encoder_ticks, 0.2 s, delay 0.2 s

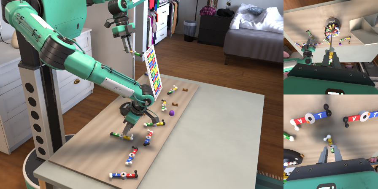R joints 79 28 -116 68 107 -75 -147, 597 -233 65, -38 -2 -92, 5 -100 0, 21. L joints 100 24 -99 123 73 -78 84, 489 5 347, 36 -11 -93, 31 95 0, 11. Torso joints 778. Base. Camera 1040 -1094 770, -35 81 -48, 91 41 3
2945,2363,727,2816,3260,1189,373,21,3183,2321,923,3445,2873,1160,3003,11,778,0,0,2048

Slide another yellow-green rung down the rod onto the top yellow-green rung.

2928,2357,729,2800,3252,1201,366,21,3170,2322,914,3449,2851,1168,3005,0,778,0,0,2048
